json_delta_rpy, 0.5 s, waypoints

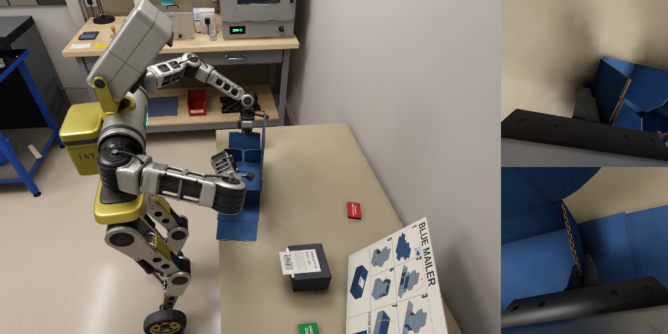R 395 -80 17, 31 -8 -95, -24 -97 0, 3. L 477 251 17, -10 -39 -92, -21 -89 40, 0. Base. Camera 276 -885 945, 14 72 -68, 98 -19 0

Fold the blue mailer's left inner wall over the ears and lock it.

{"right": {"position": {"x": 2.4, "y": -1.0, "z": -8.8}, "rotation": {"roll": -0.1, "pitch": -0.3, "yaw": -0.2}, "grip": 0.00}, "left": {"position": {"x": 0.2, "y": -4.6, "z": 30.2}, "rotation": {"roll": 2.6, "pitch": -0.7, "yaw": 0.2}, "grip": 0.15}}
